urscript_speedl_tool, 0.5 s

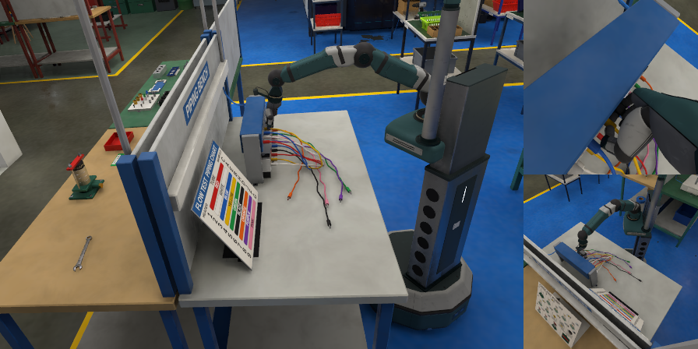R -39 798 1538, -16 79 -59, -5 59 81, 0, tips 16 36 105, 18 58 108, 7 43 66. Base. Camera 964, -5 55 83, 100 9 0

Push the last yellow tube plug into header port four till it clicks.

speedl(in_tool([-0.004, -0.001, -0.013, 0.00, 0.00, 0.01]), a=5)
rq_move(251)
set_thumb([-0.007, -0.040, 0.022])
set_index([-0.010, 0.041, 0.024])
set_middle([0.000, 0.000, -0.001])
set_base([0.000, 0.000, 0.000])
